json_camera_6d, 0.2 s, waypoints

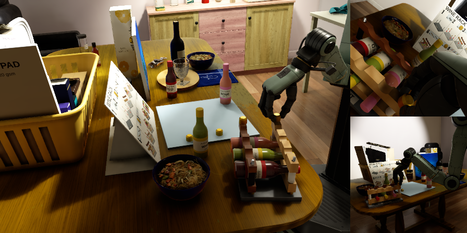R 341 -5 1057, 6 88 47, -99 11 -8, 16, tips 16 39 148, 31 74 149, 8 75 149, -14 52 67. Base. Camera 666, -6 -88 -47
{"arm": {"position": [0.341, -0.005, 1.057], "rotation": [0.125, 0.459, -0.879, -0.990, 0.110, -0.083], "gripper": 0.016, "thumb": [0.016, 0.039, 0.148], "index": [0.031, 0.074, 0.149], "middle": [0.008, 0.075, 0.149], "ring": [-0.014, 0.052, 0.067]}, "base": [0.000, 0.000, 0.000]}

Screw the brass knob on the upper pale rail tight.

{"arm": {"position": [0.340, -0.005, 1.057], "rotation": [0.119, 0.460, -0.880, -0.991, 0.109, -0.077], "gripper": 0.003, "thumb": [0.015, 0.039, 0.148], "index": [0.031, 0.073, 0.149], "middle": [0.008, 0.075, 0.150], "ring": [-0.014, 0.052, 0.067]}, "base": [0.000, 0.000, 0.000]}
